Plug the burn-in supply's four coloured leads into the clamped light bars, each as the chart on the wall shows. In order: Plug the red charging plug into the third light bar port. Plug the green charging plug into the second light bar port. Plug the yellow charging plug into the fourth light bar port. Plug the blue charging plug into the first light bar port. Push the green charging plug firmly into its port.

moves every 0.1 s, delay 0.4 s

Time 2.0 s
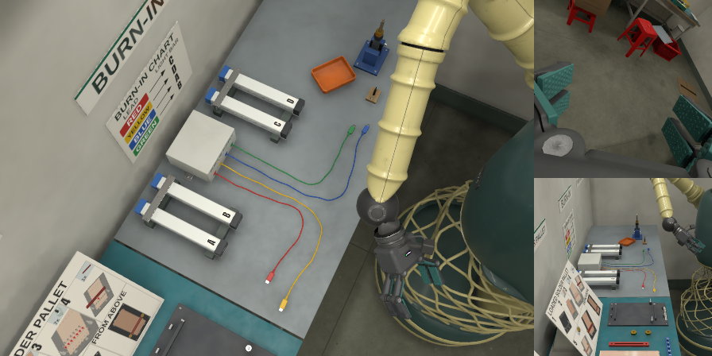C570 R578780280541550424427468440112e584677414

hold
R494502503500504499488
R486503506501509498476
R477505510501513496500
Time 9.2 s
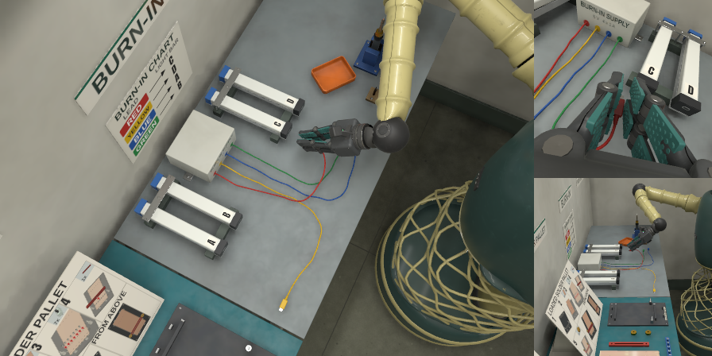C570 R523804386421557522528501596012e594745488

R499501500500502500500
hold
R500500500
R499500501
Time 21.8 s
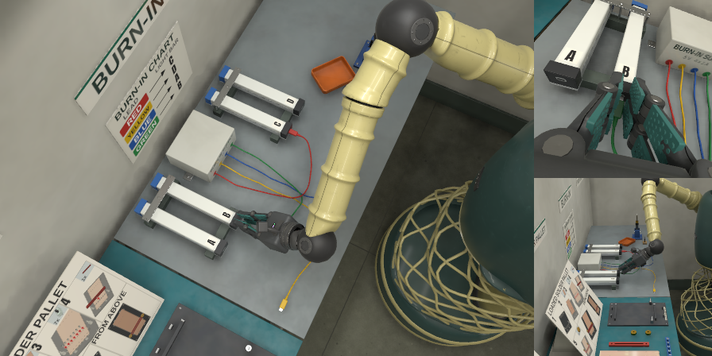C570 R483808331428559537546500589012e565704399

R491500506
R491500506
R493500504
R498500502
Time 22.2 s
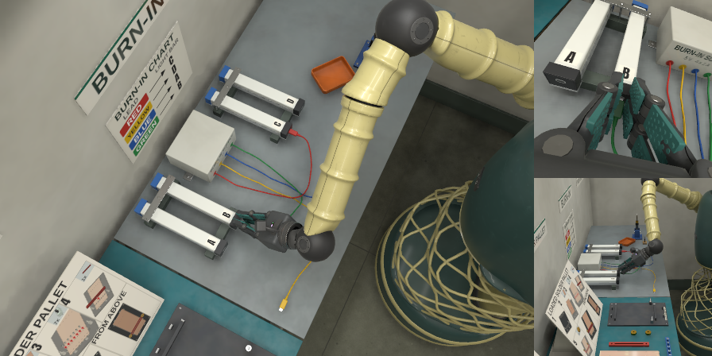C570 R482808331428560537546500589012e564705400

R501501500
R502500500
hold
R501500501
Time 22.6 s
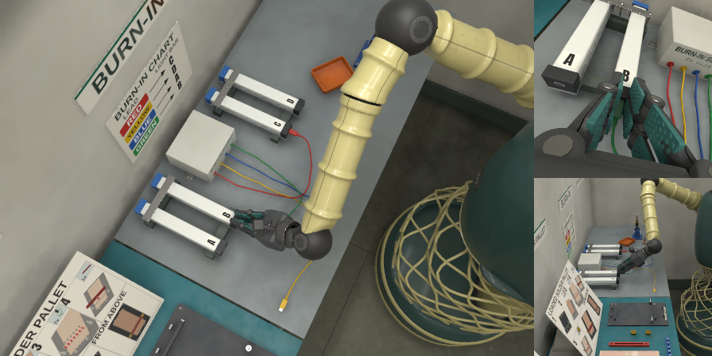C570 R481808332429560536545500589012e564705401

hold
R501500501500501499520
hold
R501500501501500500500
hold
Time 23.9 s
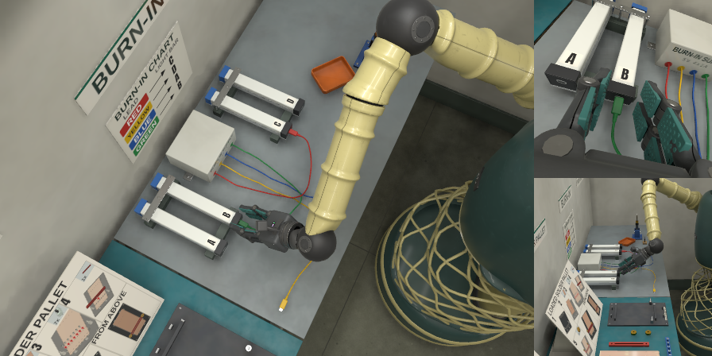C570 R482807331428559537545500589040e565704400

R515491481500482500500e509488514
R515492481500481500500e507492515
R514494480500481500500e506495516
R513495479499481500500e504498514
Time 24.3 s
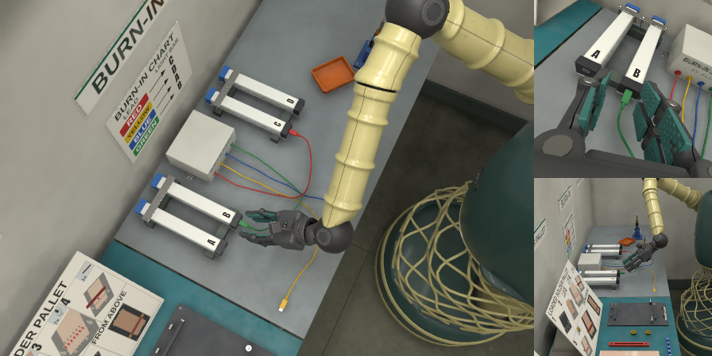C570 R489802325422559520524500597040e568699405

R512497478499481500500
R512498477500481500500
R512500477500481500500
R511501477499481500500
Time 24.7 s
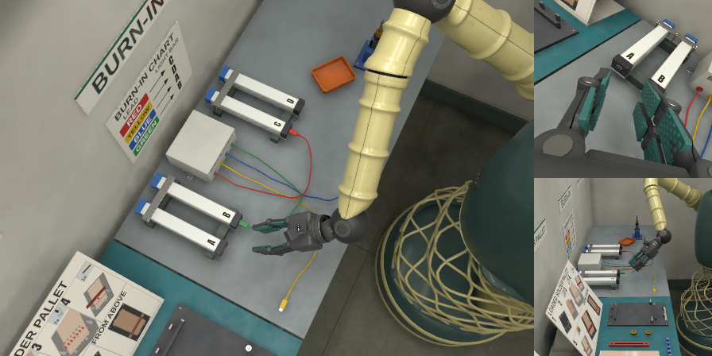C570 R495799316419559497496499600040e572695411

R511502477499481500500
R510505478500481500500
R509507478500481500500e495511507
R508510478499481500500e494514507
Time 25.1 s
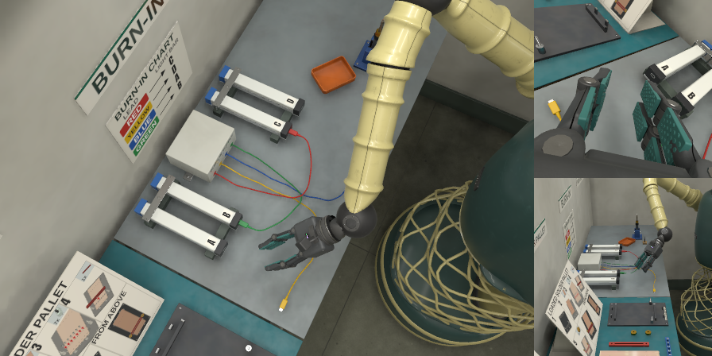C570 R501798306423559474468500595040e572695416

R507513480499481500500e492518507
R505517483499481500500e490521508
R503519485499481500500
R502519489500481500500
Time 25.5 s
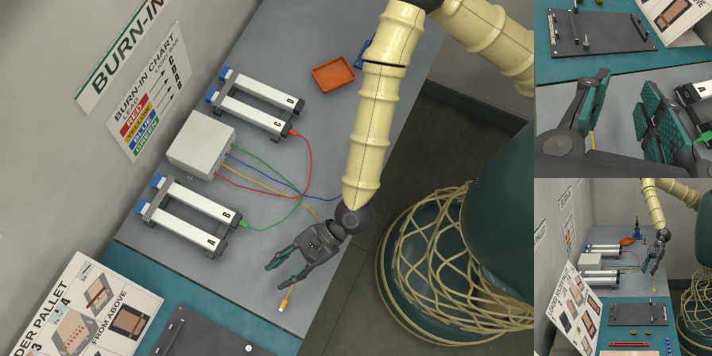C570 R505800298432559456445499584040e571699419

R500517493500482500500
R499512496499485500500
R499508497499489500500
R500505499500494500500
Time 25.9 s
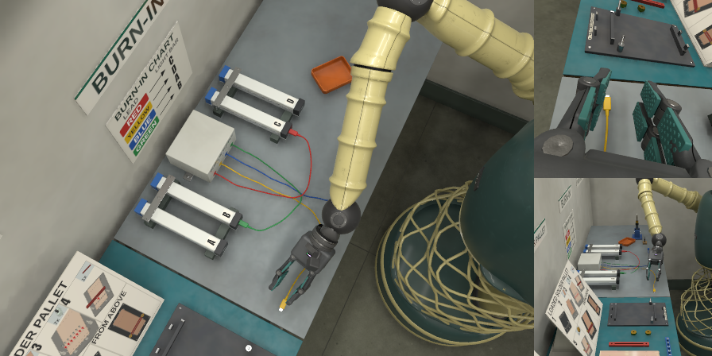C570 R508808289449558436422500562040e567707422

hold
hold
hold
R499505495500500500486
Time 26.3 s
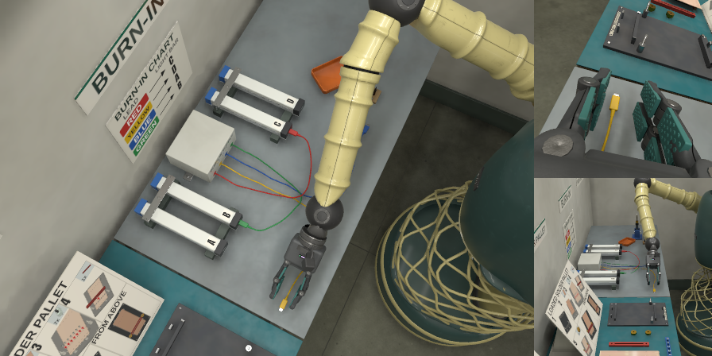C570 R508812287463558427411500545040e564713424

R498510490
R497512490
R497511493
R498508496
R499506498
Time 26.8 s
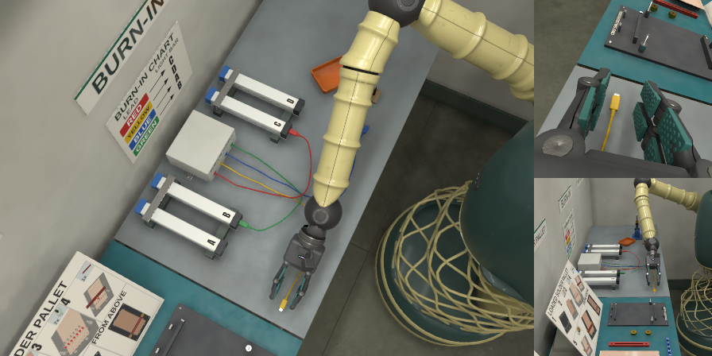C570 R508813286464558427410500545037e564714423

hold
hold
R500501500500500500474
hold
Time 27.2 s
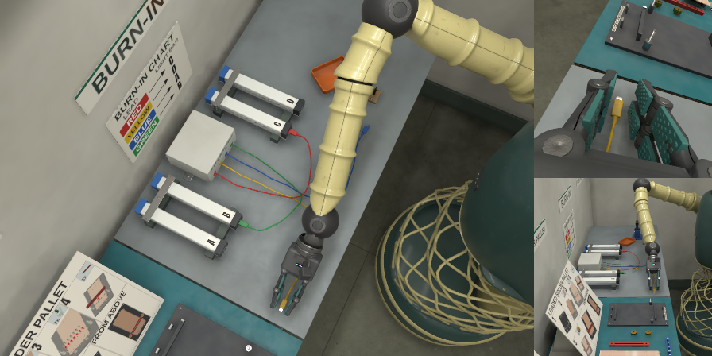C570 R506818283464558427410500545026e561719420

R500500500
hold
hold
R500496500
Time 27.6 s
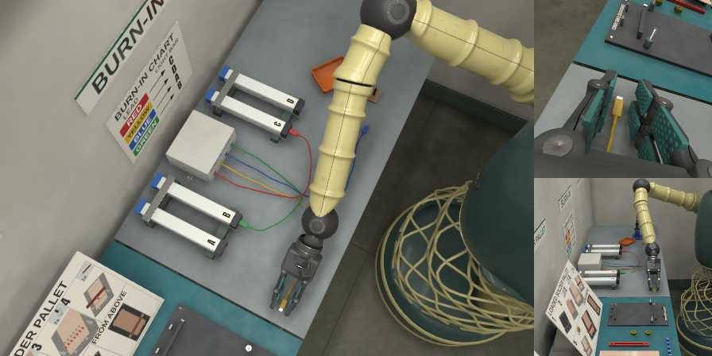C570 R506819283464558427410500545026e561720420

R500490500
R500484499
R501481499
R500487500
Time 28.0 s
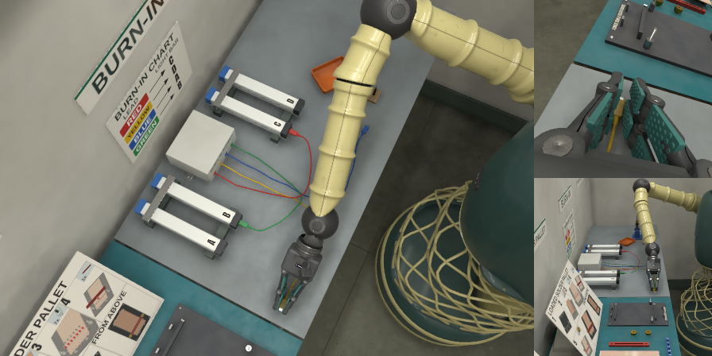C570 R506819283464558427410500545012e561720420

hold
hold
hold
R502496506500504500500
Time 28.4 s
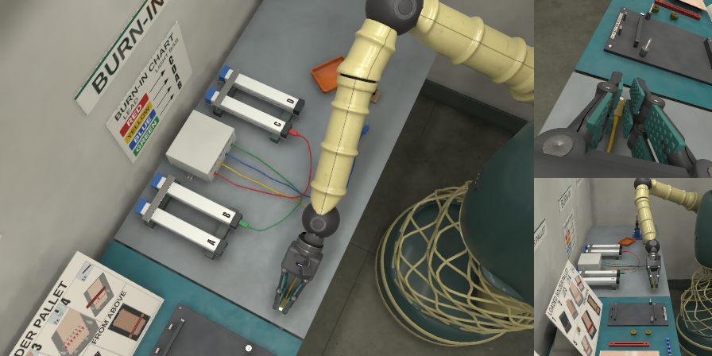C570 R507813283464558427410500545012e563713419

R504493515500508500500
R506490525500512500500
R508488532500514500500e513488524
R510488540500515500500e516486528
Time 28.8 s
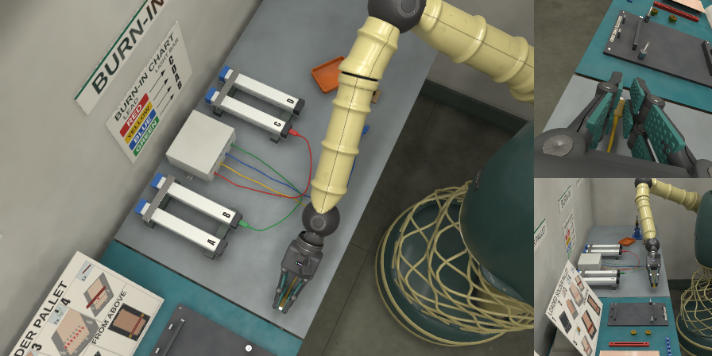C570 R506812283464558427410500545012e563712419

R511488546500516500500
R512490548500516500500
R512492549501516500500
R512494549501516499500e521488527
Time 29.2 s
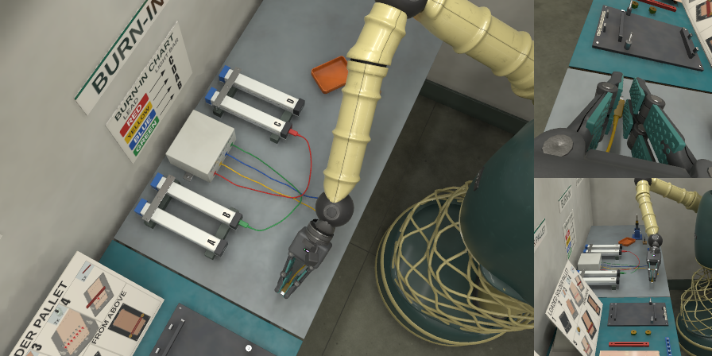C570 R509808293452558434419500559012e567709428

R512495549500516499500e521489526
R512496549500516500500e521492525
R511497550501516500500
R511498550501516500500
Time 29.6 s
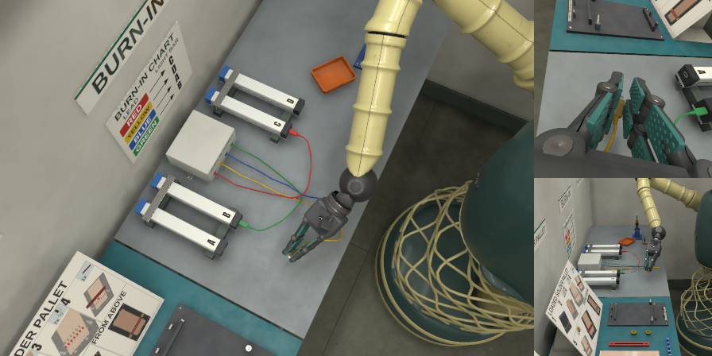C570 R514803314437557447436500577012e576705443

R512498550501516500500
R512500550500517500500e520494521
R512501550500517500500e519495519
R512501550501516500500
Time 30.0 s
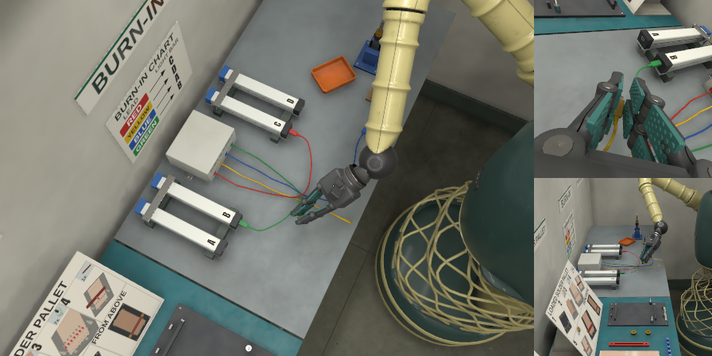C570 R519801336427557463456500590012e585702455

R512501550501516499500
R511502550501517499500
R509503551501517500500
R508504551500517500500
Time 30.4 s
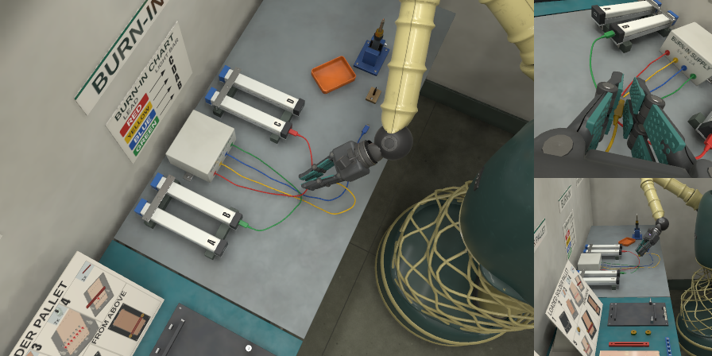C570 R524801356421557479476501597012e594700466

R507504550500516500500e519501516
R505506547501516499500
R502508541501517499500
R498509533501517500500
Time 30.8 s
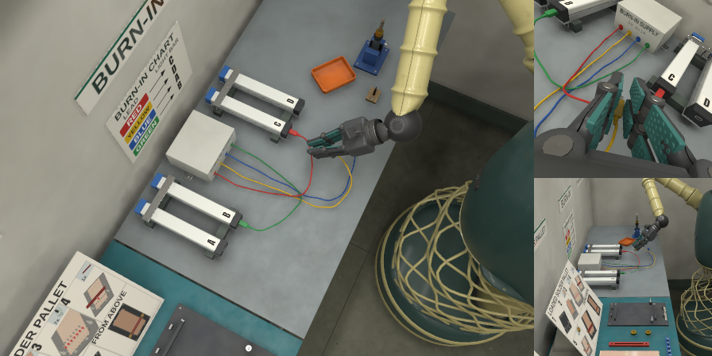C570 R529801378418558499500500600012e604701476

R496510526501516500500
R494508516500513500500
R495507508500510500500
R497504503
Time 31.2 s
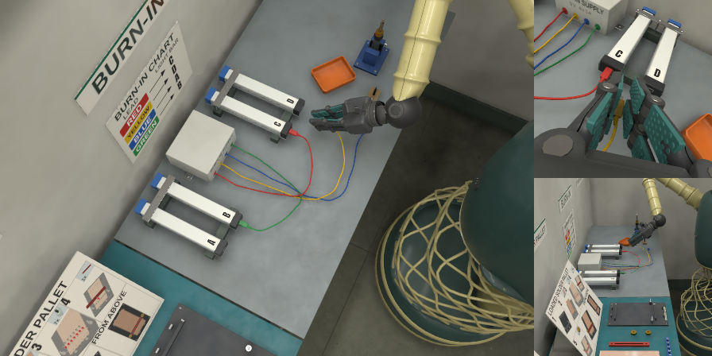C570 R532804401421558521526500596012e611702483

hold
hold
hold
R495501504
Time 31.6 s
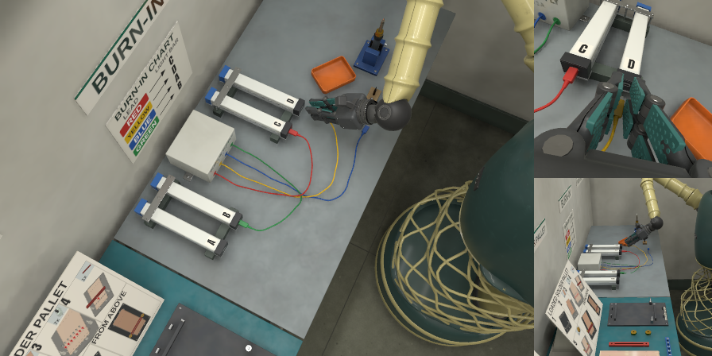C570 R530807409426558535543501590012e606705481

R491502508
R491502508
R492500504
R495499502
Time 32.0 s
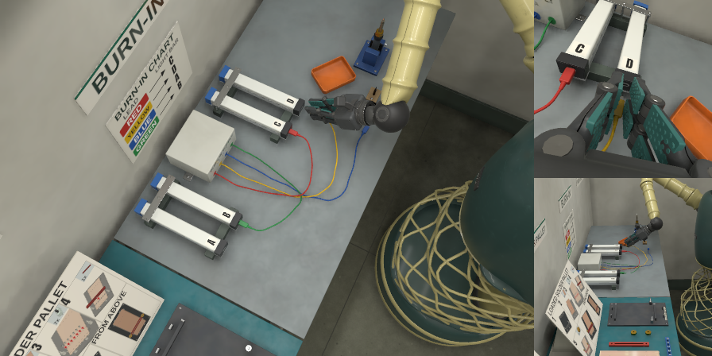C570 R530808410427558537546500589012e606705481

R497500501
R498500501
R497500501
R495500502
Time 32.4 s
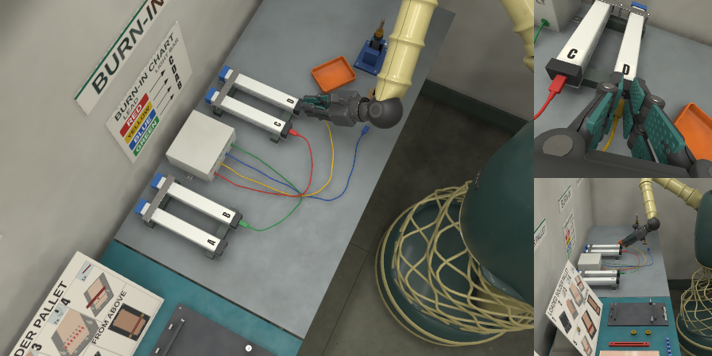C570 R526808413427558537546500589012e607706482

R492500504
R491500505
R491500505
R492500504
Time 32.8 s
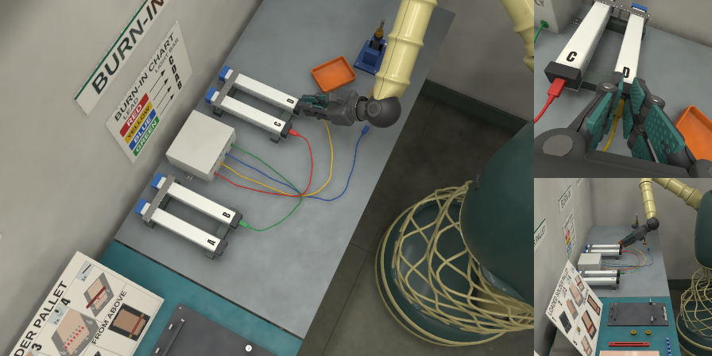C570 R525808413427558537546500589012e607706482

R494500503
R497500502
R501500500
hold
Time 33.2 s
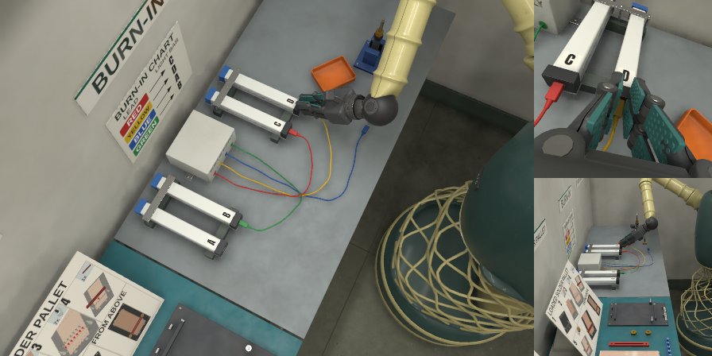C570 R523808414428559537545500589012e607706482

R501500500
hold
hold
R500500500500500499520
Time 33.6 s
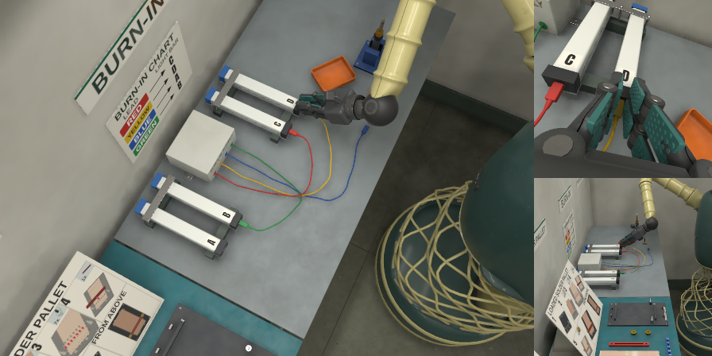C570 R523808414427558537546500589012e607706482

hold
hold
hold
R502499499500500500508
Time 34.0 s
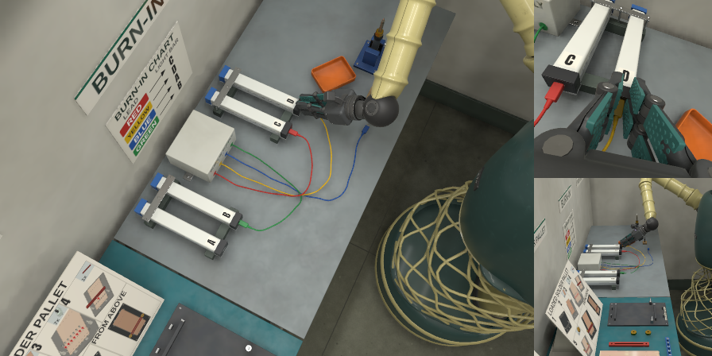C570 R524808414427558537546500589012e607706482

R503497498
R505494497500502500500
R508492495500506500500
R511491494500511500500
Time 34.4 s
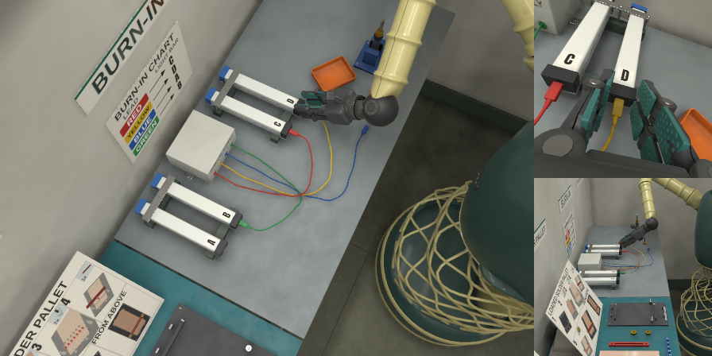C570 R524808414428558537546500589032e607706482

R513490493500515499500
R514490493500518499500
R515491493500519499500
R516492492499518499500
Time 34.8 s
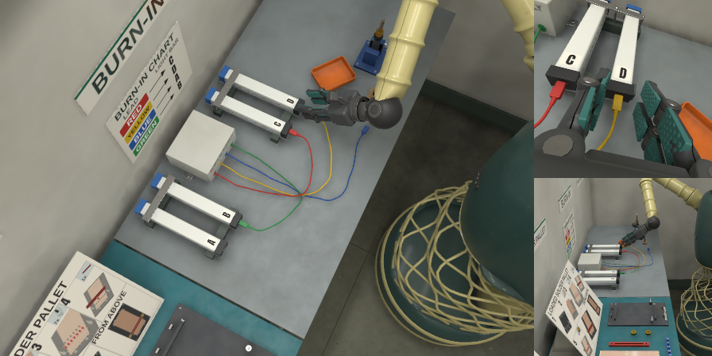C570 R527805412430558541551500586040e606704481

R517492492499518499500
R517493492500519499500
R517495491500519499500e485490475
R517497491500518499500e489481469
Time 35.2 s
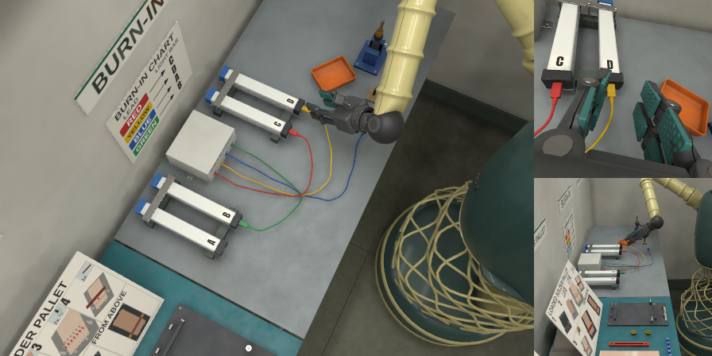C570 R533801409444559558572500570040e600701472

R518497491499518499500e492477465
R519498491499519499500e494477465
R518499491499519499500e495478465
R518501491499518499500e497480466
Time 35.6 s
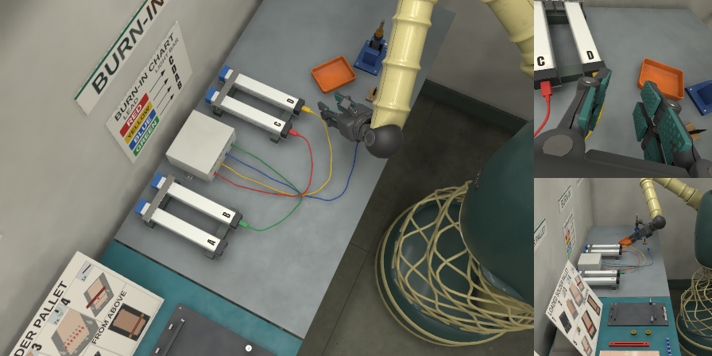C570 R541798406462560570588500548040e594698463

R518502492499518499500e498481467
R518505493499519500500e498483469
R517508494499519500500e498486470
R516511495499519499500e497489471
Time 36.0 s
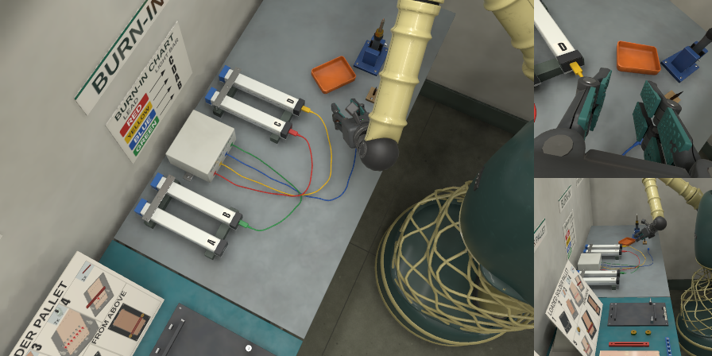C570 R548798403480561576597500525040e591688448

R514513496498518499500e499486466
R511515498498518500500e502480453
R510517499499518500500e503480444
R507516500499518500500e502486450
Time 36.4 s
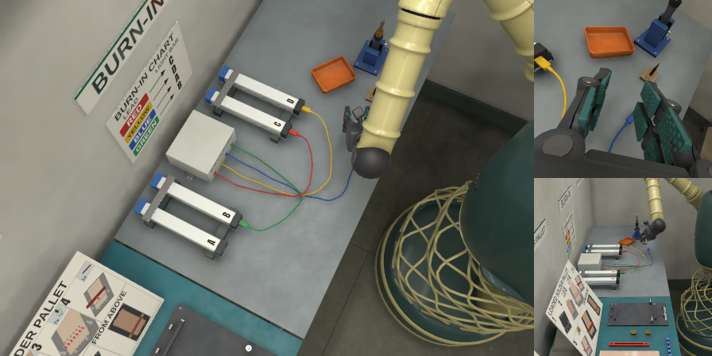C570 R556800400501562578600500498040e590681434

R505514501498518501500e500493462
R503510502498516501500e498497475
R502507501499512500500e497500484
R501505500499507500500e498501492
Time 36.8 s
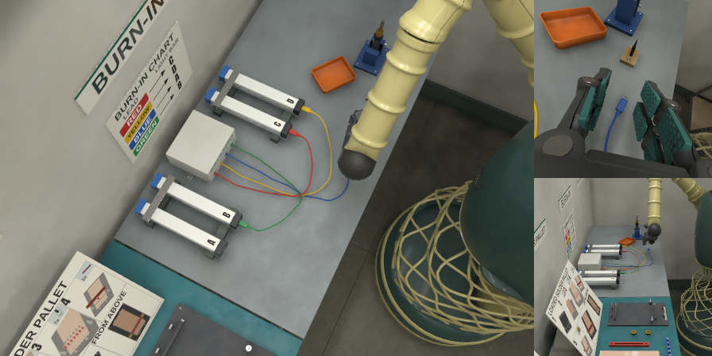C570 R562808399526563573594500467040e590674414

hold
hold
hold
hold
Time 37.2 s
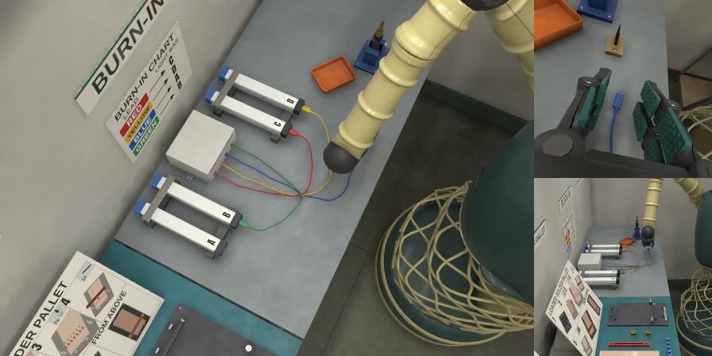C570 R563812400540565565586500449040e589672401

R503505504500501500486e499501497
R506510508e498502493
R507511509e497502493
R505510507e497503495
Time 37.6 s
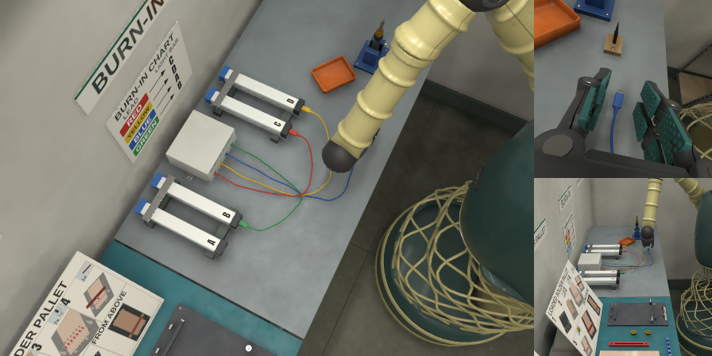C570 R563813400541565564585499447040e589672401

R503508504e497503495
R501506502
R500503500
hold
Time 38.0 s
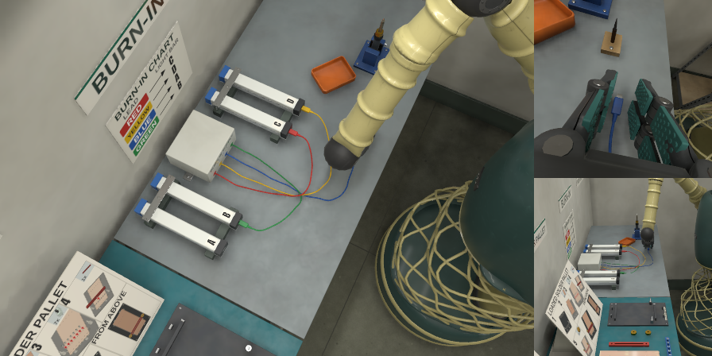C570 R566816403542565564584499446026e589673399

hold
R500501500500500500474
hold
hold
hold
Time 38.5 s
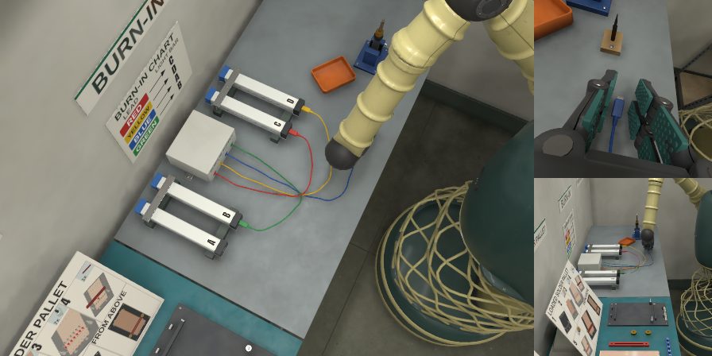C570 R566818404541565564584500446026e587674397

hold
R501496500
R501491500
R501484500
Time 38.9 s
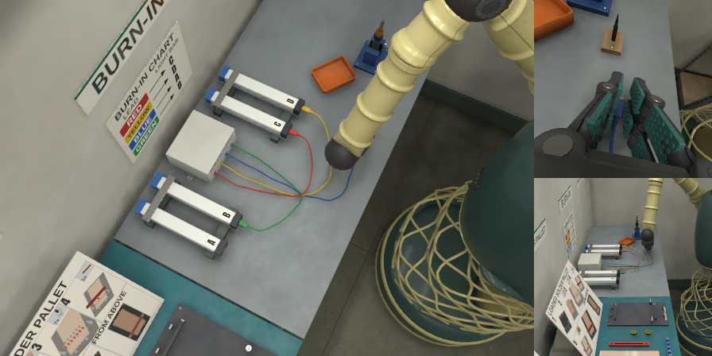C570 R566819404541565564584500446012e587674397

R500481499
R500487499
R500496500
hold
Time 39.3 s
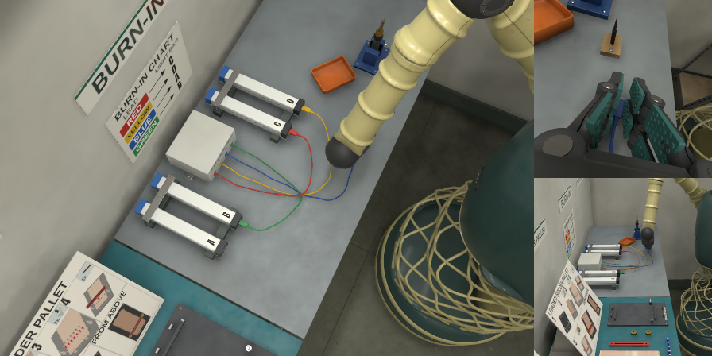C570 R566816404541565564584500446012e589672398

hold
R496497495500496500500
R490493488500492500500
R483490480500488500500
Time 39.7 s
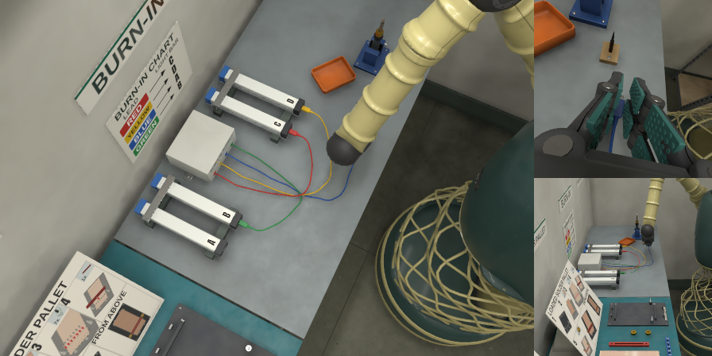C570 R566812404541565564584500446012e593669398

R478489474500485501500
R473488469500484501500e498502492
R469488464500483500500e491507502
R467491463500483500500e490509497
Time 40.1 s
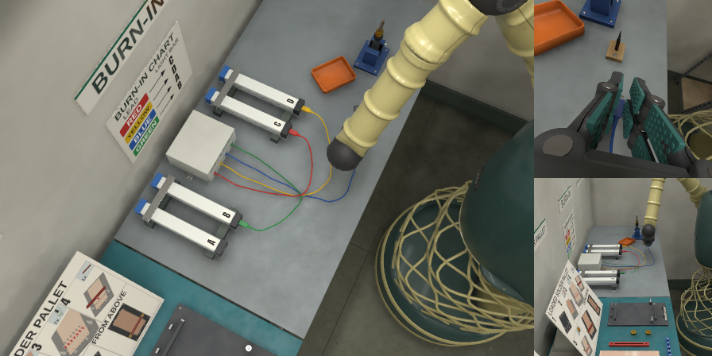C570 R563810400536565567588499453012e593668396

R468493462500483500500e486514501
R467493461500483500500e486514498
R466495462500483500500e484515498
R467496461500483501500e482518499
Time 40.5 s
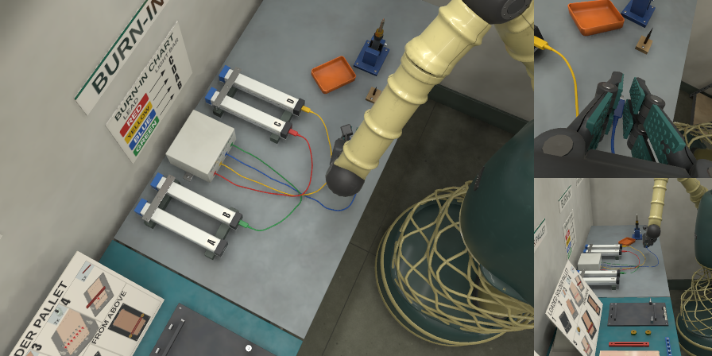C570 R550804386518565574597500476012e592669392

R467497461500483501500e484517494
R467498462500483501500e481521498
R467499461500483501500e483521495
R466501462500483500500e482522495
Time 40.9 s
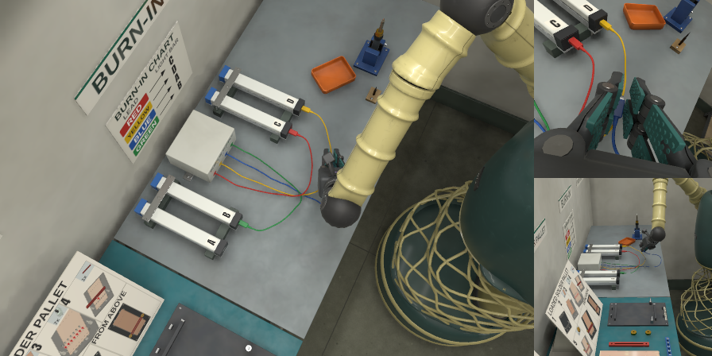C570 R536802368499565576600499502012e586675391

R466500461500483500500e481524496
R466501461500483501500e480527499
R466502462500483501500e481528499
R465502463500482501500e481530500
